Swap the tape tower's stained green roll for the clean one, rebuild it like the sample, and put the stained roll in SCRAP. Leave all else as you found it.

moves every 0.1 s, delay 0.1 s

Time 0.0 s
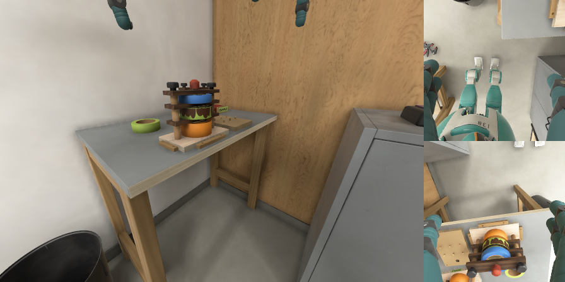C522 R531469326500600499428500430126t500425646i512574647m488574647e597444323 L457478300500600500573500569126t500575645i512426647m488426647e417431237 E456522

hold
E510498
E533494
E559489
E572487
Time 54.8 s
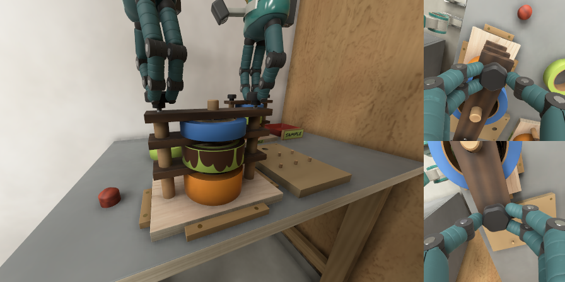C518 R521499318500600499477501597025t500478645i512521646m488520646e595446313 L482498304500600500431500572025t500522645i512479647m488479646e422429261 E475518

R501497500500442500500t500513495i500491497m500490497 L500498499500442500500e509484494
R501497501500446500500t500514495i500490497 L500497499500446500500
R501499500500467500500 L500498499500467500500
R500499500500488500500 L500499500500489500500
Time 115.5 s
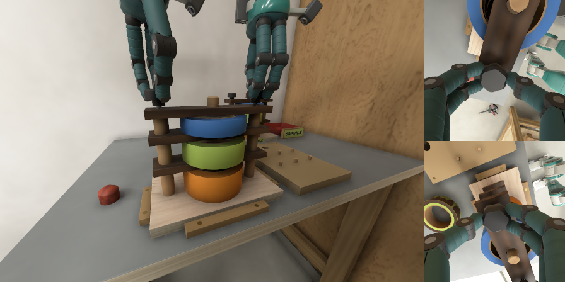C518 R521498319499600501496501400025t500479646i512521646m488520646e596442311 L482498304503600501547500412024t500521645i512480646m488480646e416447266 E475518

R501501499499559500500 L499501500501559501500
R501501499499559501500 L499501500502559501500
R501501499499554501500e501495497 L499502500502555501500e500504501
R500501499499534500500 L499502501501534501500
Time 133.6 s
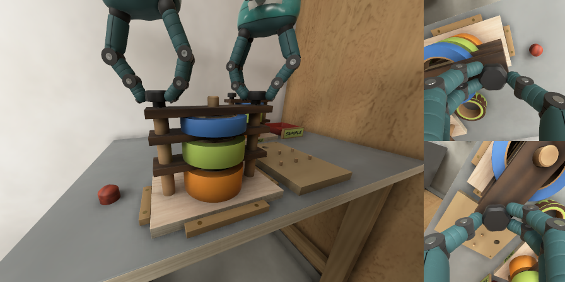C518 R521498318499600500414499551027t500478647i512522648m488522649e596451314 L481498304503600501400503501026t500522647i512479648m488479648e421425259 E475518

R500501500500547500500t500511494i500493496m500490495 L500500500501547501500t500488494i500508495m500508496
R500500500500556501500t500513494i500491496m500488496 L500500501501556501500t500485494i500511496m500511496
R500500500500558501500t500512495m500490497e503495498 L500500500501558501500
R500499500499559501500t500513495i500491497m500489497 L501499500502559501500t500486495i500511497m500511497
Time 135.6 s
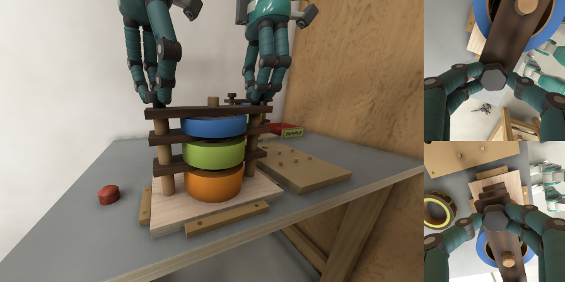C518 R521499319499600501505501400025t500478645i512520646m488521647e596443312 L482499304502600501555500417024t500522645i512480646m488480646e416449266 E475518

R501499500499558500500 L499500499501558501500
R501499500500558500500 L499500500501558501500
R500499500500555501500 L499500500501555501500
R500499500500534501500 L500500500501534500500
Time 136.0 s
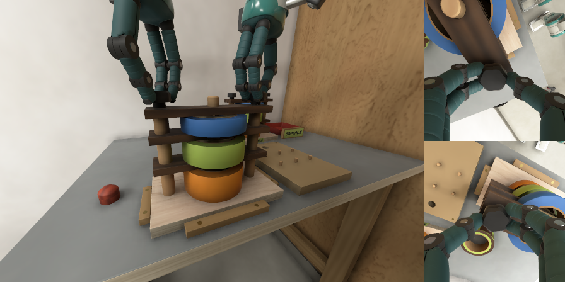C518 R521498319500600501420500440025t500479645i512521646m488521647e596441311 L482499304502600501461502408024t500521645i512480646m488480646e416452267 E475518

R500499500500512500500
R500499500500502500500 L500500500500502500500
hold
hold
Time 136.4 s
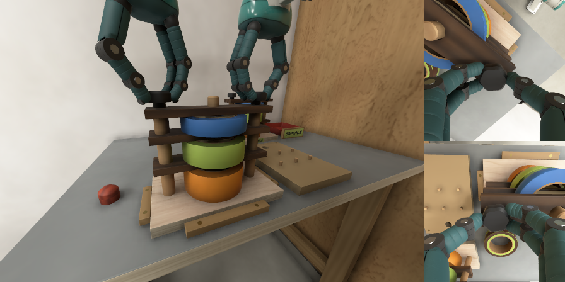C518 R521499319499600501409500458025t500479645i512521646m488521647e596441311 L482499304502600501443503418024t500521645i512480646m488480646e415452267 E475518

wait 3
R500498500
hold
hold
R500498500500499500500t500511496i500493498m500492497 L500500500500499500500t500489497i500508498m500508498
R500498500500498500500t500504499i500498499m500497499 L500500500500498500500t500496499i500503499m500503499
R500499500500495500500t500499500i500501500m500501500 L500500500500495500500t500501500i500499500m500499500
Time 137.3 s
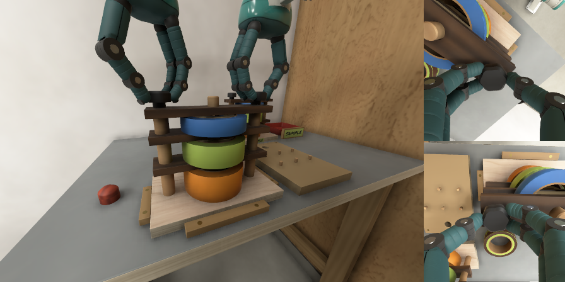C518 R521498319499600501410500457026t500479645i512521646m488521647e596441311 L482499304502600501444502417025t500521645i512480646m488479646e415452267 E475518

R500499500500488500500t500498500i500502500m500502500e499497499 L500500500500488499500t500502500i500498500m500498500
R500499500500470499500t500497500i500503500m500503500 L500500500499470499500t500503500i500497500m500497500
R500499500501452499500t500496500i500504500m500504500 L500500500499452499500t500504500i500496500m500496500
R500501500501444499500t500495500m500504500 L501500500499444499500t500504500i500495500m500496500
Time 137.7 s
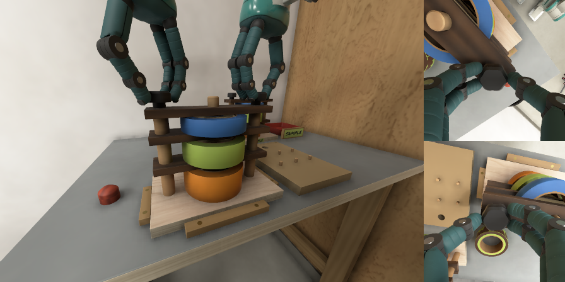C518 R521498319499600500429500429032t500476646i512524646m488524647e596441311 L482499304503600501475502403031t500525645i512477647m488476647e415451267 E475518

R499501500501442499500t500497500 L501500500499443499500i500496500
R499500500500442499500e499502501 L500500500499442499500i500498500e501490498
R500500500500442499500 L500500500498442499500
R500500500501443500500 L501499500498442499500
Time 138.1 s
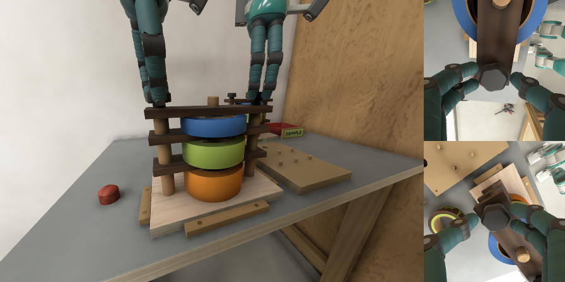C518 R521498319500600501498501400038t500472646i512527647m488527647e596443312 L482499304502600502548500413038t500528645i512473647m488473647e415449266 E475518

R500500500501443499500 L500500500499442499500
R500500500501442499500e499501500 L500499501499442499500
R499500499500442499500 L500500501499442499500
R500500499500442499500 L500500501499443499500e501488497
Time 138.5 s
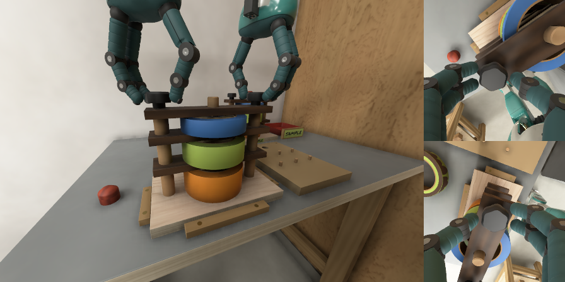C518 R521498319499600501575501434038t500472646i512527647m488527647e596444312 L482499304503600501598498482038t500528645i512473647m488473647e416445265 E475518

R500500499501442499500 L500499500499443499500
R500500499501443500500 L500499500498442499500
R500499499500442500500 L500500500498442499500
R500500500500442499500e500502501 L499500501499442499500
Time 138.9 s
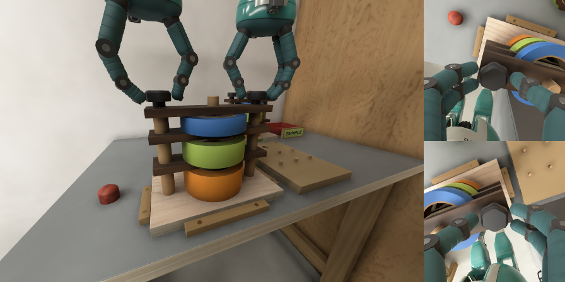C518 R521498318499600501599501516038t500472646i512527647m488527647e596446313 L482498304503600501577497564038t500528645i512473647m488473647e416440264 E475518

R500500500501442499500 L499500500499442499500
R500500499501442499500 L499500500499442499500
R501501499500443499500 L499501500498443499500
R501500500500442499500e501502500 L500499500498442499500e503486496
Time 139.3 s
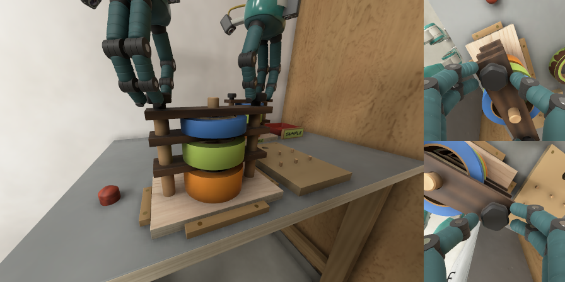C518 R521498318499600501551500586038t500472646i512527647m488527647e596448314 L482499304502600502500498600038t500528645i512473647m488473647e417437263 E475518

R501500501501442500500 L500500500499442499500
R501499500501442500500 L500499500499443499500
R501500500501442499500 L500499499498442499500
R500500500501442499500e500503501 L499500500498442499500
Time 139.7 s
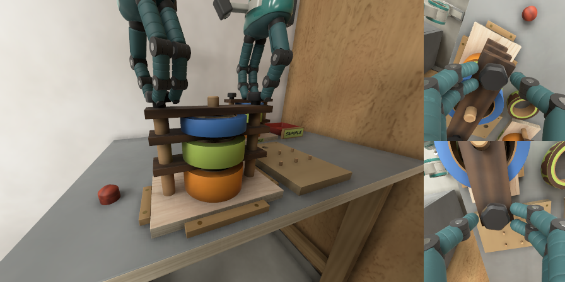C518 R521498318499600501466499594038t500472646i512527647m488527647e596450314 L482499304502600502423501564038t500528645i512473647m488473647e418431261 E475518

R500500500500446499500 L500500500499446499500
R500500500500467499500 L500500499500466499500
R500500500500488500500
hold
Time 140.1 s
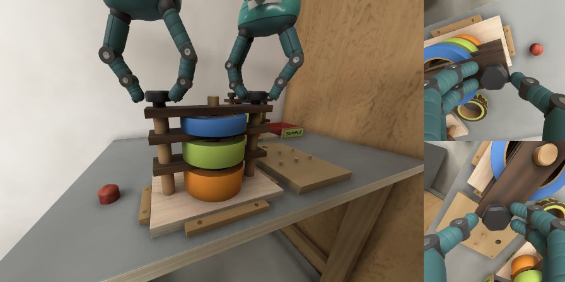C518 R521498318499600501412499548038t500472646i512527647m488527647e596451314 L481498304503600502400503497038t500528645i512473647m488473647e420426259 E475518

hold
hold
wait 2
R500501500
hold
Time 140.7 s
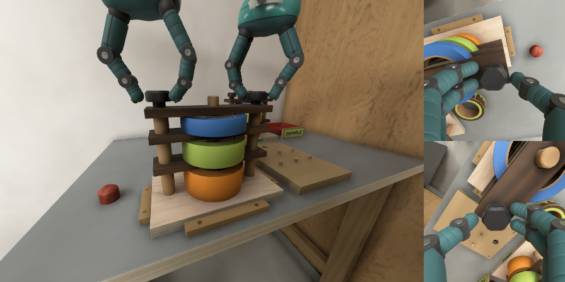C518 R521498318499600501411499546038t500472646i512527647m488527647e596451314 L481499304503600502400503496038t500528645i512473647m488473647e420426259 E475518

hold
hold
R500500500500501500500t500509500i500492500m500491500 L500500500500501500500t500492500i500509500m500508500
R500500500500503500500t500513500i500488500m500487500 L500500500500502500500t500488500i500512500m500512500e502498500
R500500500500504500500t500513500i500488500m500487500 L500500501500503500500t500488500i500512500m500512500e502498500
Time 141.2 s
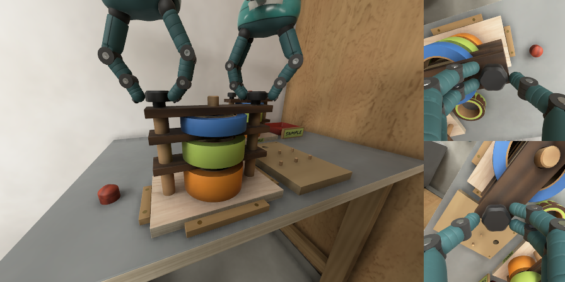C518 R521498318499600501412499548031t500476646i512524647m488524647e596451314 L481499304503600502400503497031t500524645i512476647m488476647e420426259 E475518

R500500500500508500500t500506498i500496499m500495498 L500499501500508501500t500495498i500504498m500504498
R500501500500527500500t500519490i500486494m500484493 L500500500500528501500t500481491i500514494m500514494
R500501500499547500500t500531481i500476488m500474487 L500501501501548501500t500469483i500524489m500523489
R500500500499556501500t500534480i500473487m500471486 L500500501502556501500t500466481i500526488m500526488
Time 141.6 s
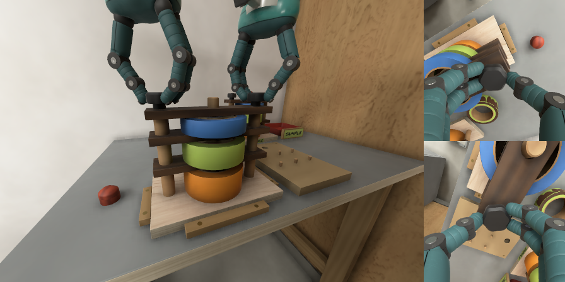C518 R521499318499600501430499571025t500479645i512521647m488521647e596451314 L481499304502600501404502527024t500521645i512480646m488479647e420427260 E475518

R500499500500559501500t500535481i500472488m500471487e501493498 L501499500502558501500t500466481i500528488m500528488
R500499501500559501500 L501499500501558501500m500529487
R500499501500558501500 L501499500501558501500e499509504
R501499501499558501500 L501499500502558501500i500527488
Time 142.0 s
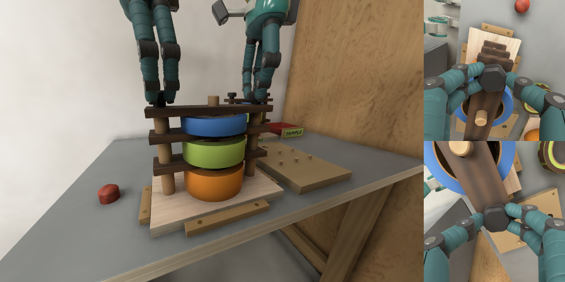C518 R521498318499600501521500598023t500480645i512520646m488521646e596449314 L482499304503600501469500595023t500520645i512481646m488480646e418434262 E475518

R501499501499559501500e501493498 L501499499502559501500
R501499501500559500500 L501499499501558502500
R501498501500558500500 L500499499501558502500
R501499501499559501500 L500499499502559501500
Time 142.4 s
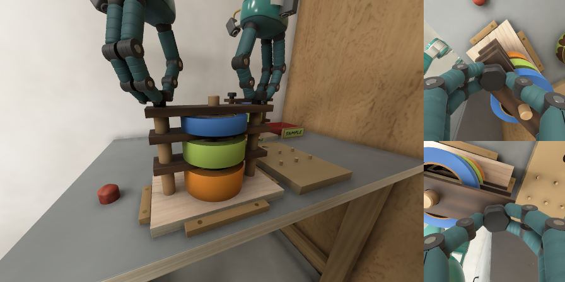C518 R521498318499600501584500555023t500480645i512520646m488520646e596447313 L482499304502600501544498590023t500520645i512481646m488480646e417438264 E475518

R501499501499559501500e500495498 L500499498502558501500
R501499500500558500500 L500499498502558501500
R501499500500558500500 L499499498501559501500
R501499500499558501500e502494497 L499499499501558501500
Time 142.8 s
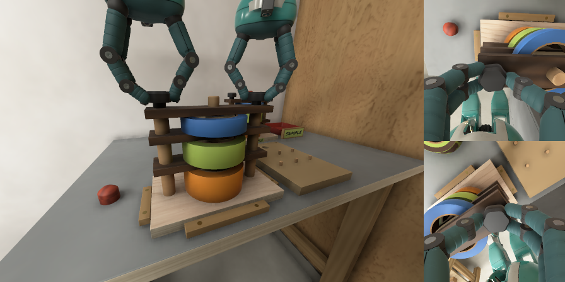C518 R521499319500600501595501470023t500480645i512520646m488520646e595446313 L482499304503600502597497522023t500520645i512481646m488480646e416443265 E475518

R501498500499558501500 L499499499502558501500
R501498500500559501500 L498499499502558501500
R501499500500559501500 L498499499502558501500
R501499500500558501500 L498499499501558501500e498504500
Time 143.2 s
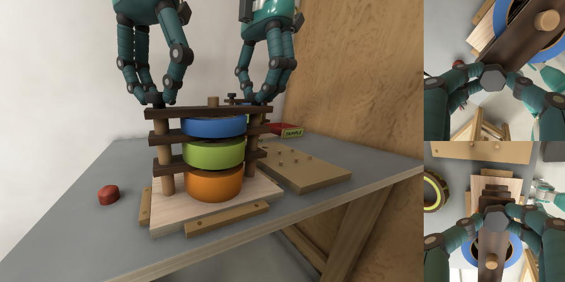C518 R521499319499600501537501407023t500480645i512520646m488521647e596444312 L482499304502600501579499439022t500520645i512481646m488480646e416447266 E475518

R500498500499558501500e501493497 L499499499501559501500
R500498500499558501500 L499499499502558501500
R500499500500559500500 L499499500502558501500
R500499500500558500500 L499499500502558501500
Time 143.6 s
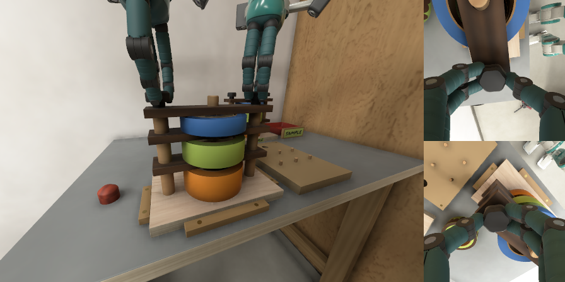C518 R521499319499600500452500412023t500480645i512520646m488521647e596442311 L482499304502600502503501400022t500520645i512481646m488480646e415450267 E475518

R500499500500554501500 L499499500501555500500
R500499500500535501500 L500499500501535500500
hold
L501499500500503500500
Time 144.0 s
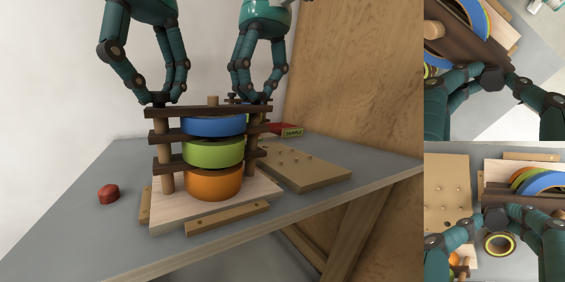C518 R521499319500600501410500457023t500480645i512520646m488521647e596441311 L482499304502600502444503417022t500520644i512481647m488480646e415453267 E475518

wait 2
R500498501t500527487i500479491m500478491 L501498499t500474488i500521491m500522492
Rt500510497i500493498m500492498 Lt500491497i500508498m500508498
Rt500499500i500501500m500501500 Lt500501500i500499500m500499500
R500498501t500498500i500502500m500502500 Lt500502500i500498500m500498500
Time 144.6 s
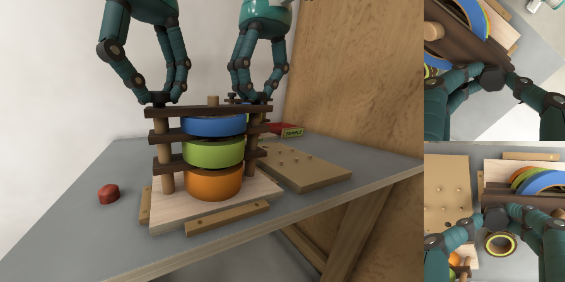C518 R521499319500600501410500457025t500479645i512521646m488522647e596441311 L482499304502600501444502418024t500521645i512480647m488479647e416453267 E475518

Rt500497500i500503500m500502500 Lt500503500i500497500m500497500
R500498500t500496500i500503500m500503500 L500498500500499500500t500503500i500496500m500497500
R499493500t500488500i500512500m500511500e499493498 L499492500500497500500t500509500i500491499m500492499
R499486502500499499500t500481500i500519500m500518500e497492499 L497485500500493500500t500507500
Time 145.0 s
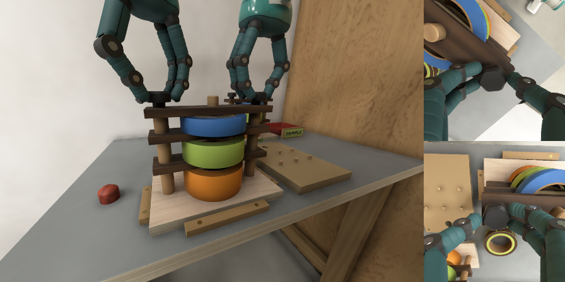C518 R521498319499600501410500457033t500475645i512525647m488525647e596441311 L482498304502600501444503417032t500524645i512476647m488475647e416452267 E475518

R496478507500493497500t500475500i500525500m500524499 L491482501499479500500i500495500m500496500
R491477513501485495500t500473500i500527500m500527499 L486483501499463500500t500502500i500498500
R486484522501476491500t500477500i500522500m500523500 L483492501499453500500
R482493530501470488500 L481499501499448500500e488491491
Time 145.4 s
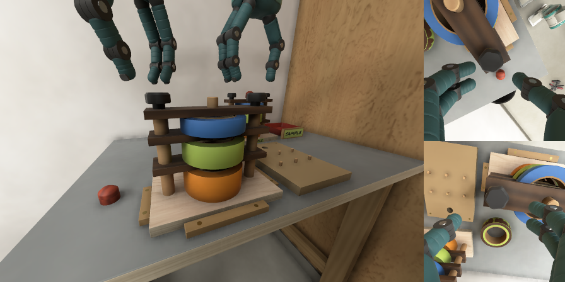C518 R519489323505600502418505443089t500446646i512553647m488552647e592438312 L477491304502600501482502402044t500531645i512470647m488469647e414448265 E475518

R480501533500467487500i500506499m500507499 L481506501499446500500e486493490
R480505533499466486500m500502499e457501513 L481509501499446500500
R481508533498466485500e456492507 L481512501499446500500
R481511533496466485500e455489503 L481513501499446500500
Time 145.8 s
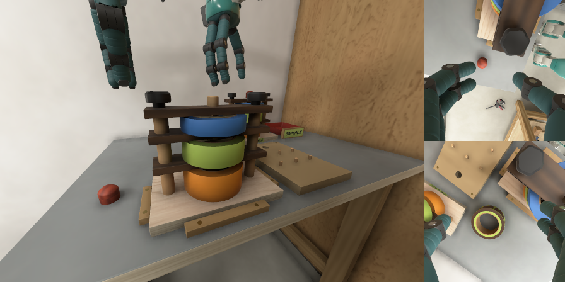C518 R510490338523597507458516411109t500437646i512562647m488562647e573439319 L469494304501600501559500419044t500531645i512470646m488470647e408445261 E475518

R480518533494467485500e454500503 L481517501499446500500
R481526532493468485500e455506502 L481520501500446500500
R483533530494471486500e457513502 L481523501500446500500
R486539525494476488500e462522503 L481529501500446500500
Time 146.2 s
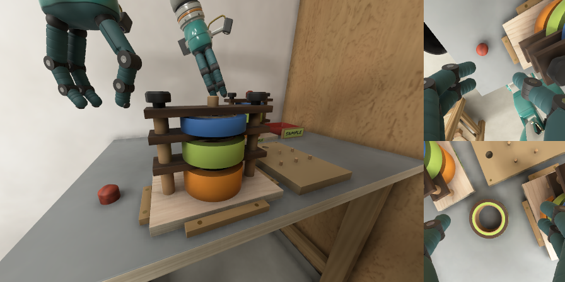C518 R502498352539591513508510401109t500436646i512563646m488562646e552437320 L461502305501600500599499488044t500531645i512470646m488470647e403446258 E475518

R489545519495482491500e471527503 L482538501500449501500
R493548514496487494500 L485545501499455501500
R496544508497492496500 L490545501500469500500
R498537504499496498500 L494540501500481500500
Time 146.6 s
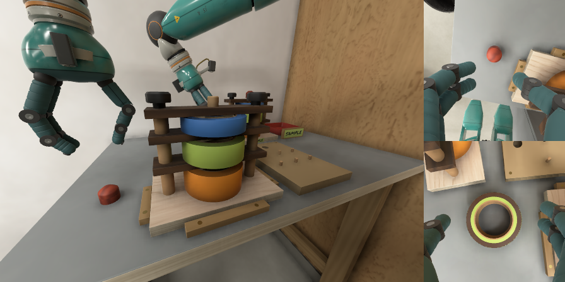C518 R498518360547587516533500406109t500436646i512563646m488562646e539449321 L453519305500600499583500556044t500531645i512470646m488470647e398452255 E475518

R499526502500498499500 L497529500500491500500
R500517500 L499518500
R500508500 L500508500
L500502500
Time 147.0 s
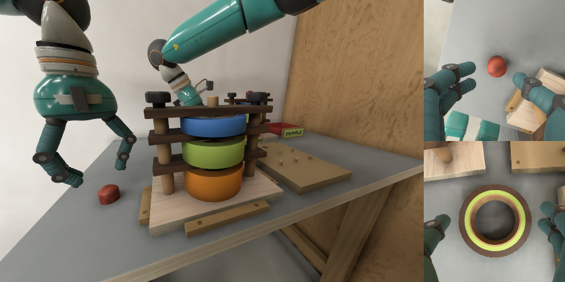C518 R498528361548586517535499407109t500436646i512563646m488562646e535456322 L452531305500600499575500566044t500531645i512470646m488470647e397459256 E475518

hold
hold
Rt500497500i500503500m500503500 L503504500500500501500
Rt500492500i500508500m500508500 L506509500
Rt500493500i500507500m500507500 L505516500
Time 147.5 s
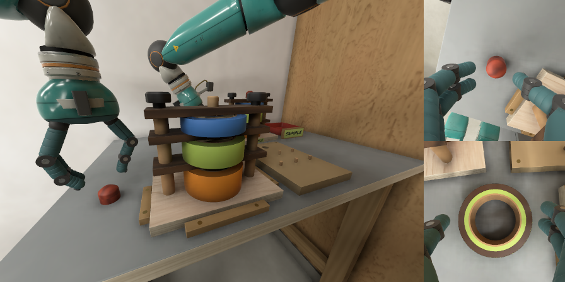C518 R498528361548586517535499407113t500435646i512564646m488564646e535456322 L453532305499600499575501566044t500531645i512470646m488470647e398460256 E475518

L502521500
L500518500
L500512500
hold
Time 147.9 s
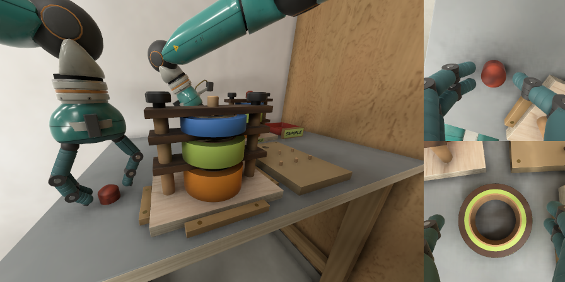C518 R498528361548586517535499407125t500429646i512570646m488570646e535456322 L454540305499600499575501566044t500531645i512470646m488470647e399464258 E475518

hold
L500500500
hold
R500501500 Lt500497500i500504500m500504500
R500503500 Lt500489500i500512500m500512500
R501507500 L501500499500499500500m500512500
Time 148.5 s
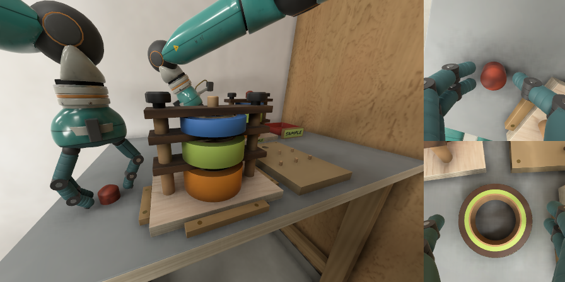C518 R498528361548586517535499406125t500429646i512570646m488570646e535456322 L454541305499600499575501566043t500531645i512470646m488470647e399465258 E475518

R501513500 Lt500489500i500512500m500512500
R501518499 Lt500495500i500504500m500504500
R500518499500500501500 Lt500488495i500509496m500509496
R500516500 Lt500475487i500519491m500519491
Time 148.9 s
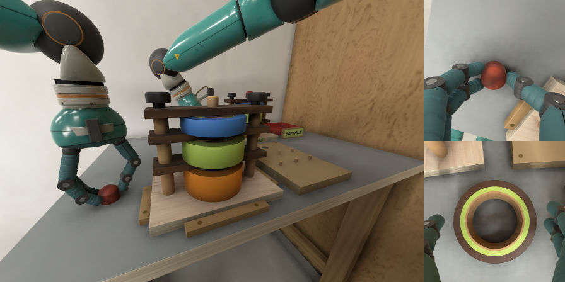C518 R498534360548586517535499406125t500429646i512570646m488570646e535459322 L454540305499600499575501566024t500522646i512480647m488480647e399465258 E475518

R500512500 Lt500466480i500526487m500527487
R500507500 Lt500468482m500526488
Lt500468482i500527488m500528487
L500498500
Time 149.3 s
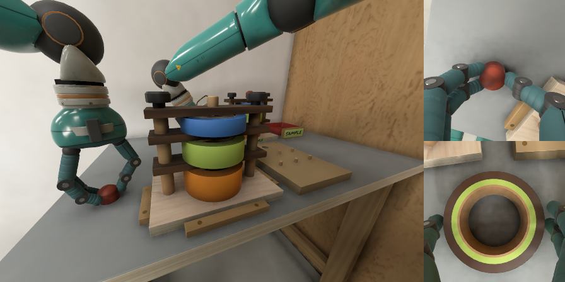C518 R498539360547586517535499406125t500429646i512570646m488570646e535462322 L454541305499600499575501566021t500519644i512481646m488481646e399465258 E475518

R500500500 L500490500
L500481500
L501470501
L503461501500498500500
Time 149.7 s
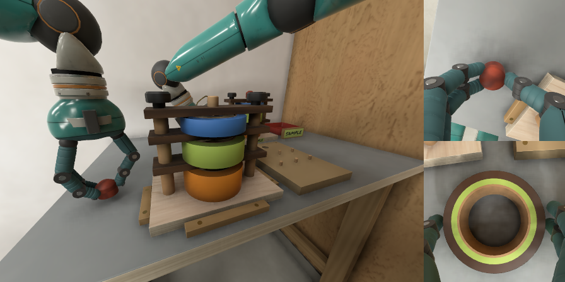C518 R498539360547587517535499406125t500429646i512570646m488570646e535462322 L454535305499600499575501566020t500519644i512481646m488481646e399461257 E475518

L505453501500496500500e503471498
L507450501500495500500
L510450501500493500500
L514452501500490499500
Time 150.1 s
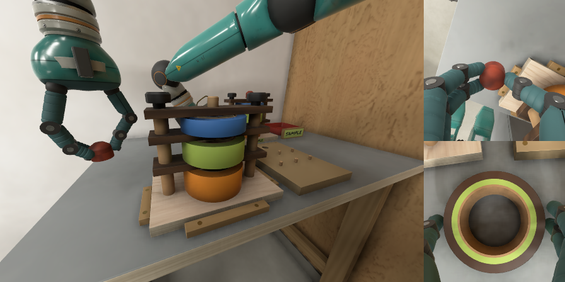C518 R498539360547587517535499406125t500429646i512570646m488570646e535462322 L456517306499600500572501570020t500519644i512481646m488481646e400451257 E475518

L519455503500487500500
L522459503500485500500
L524468503500483500500
L524476503500483500500
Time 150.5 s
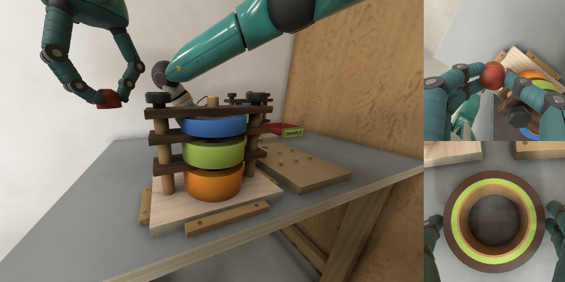C518 R498539360547586517535499406125t500429646i512570646m488570646e535462322 L464497306500600500557500582020t500519644i512481646m488481646e406441258 E475518

L524483504500483500500
L524488504500482500500
L524492503500483500500
L524495504500483500500
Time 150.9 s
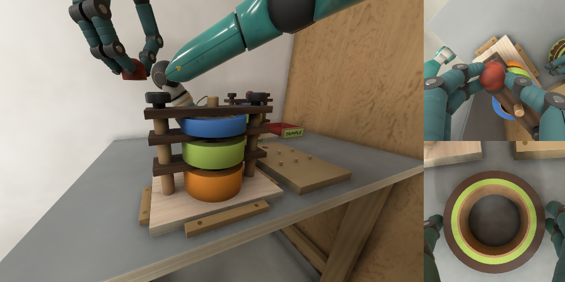C518 R498539360547586517535499406125t500429646i512570646m488570646e535462322 L474489308499600500533501594020t500519644i512481646m488481646e416435262 E475518

L523498504500483500500
L524501503500483500500
L524503503501483499500
L524504503501483499500
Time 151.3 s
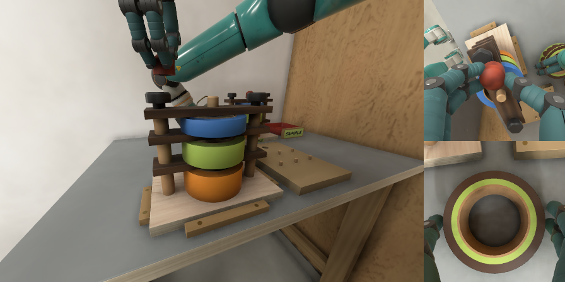C518 R498539360547586517535499406125t500429646i512570646m488570646e535462322 L485488309499600499507501600020t500519644i512481646m488481646e425433265 E475518

L523505504500483500500
L523506504500483500500
L520506503500485500500
L517506502500487500500e516497502
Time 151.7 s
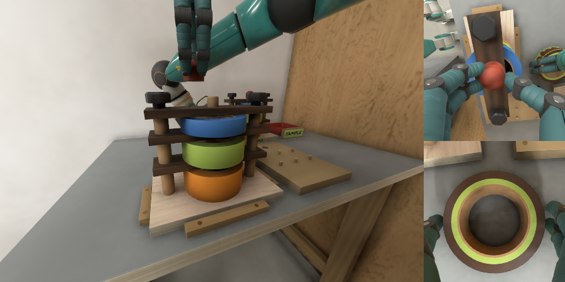C518 R498539360547587517535499406125t500429646i512570646m488570646e535462322 L497490311500600500478500598020t500519644i512481646m488481646e436433268 E475518

L513505501501491500500
L509504501501494500500
hold
hold
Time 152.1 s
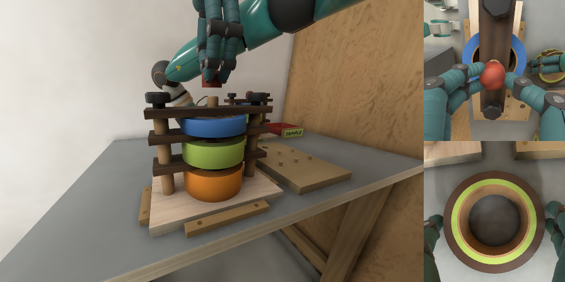C518 R498539360547587517535499406125t500429646i512570646m488570646e535462322 L501492312499600500466500594020t500519644i512481646m488481646e440432269 E475518

hold
L500500501498500499500
L499500502496501497500
L499501502497501497500
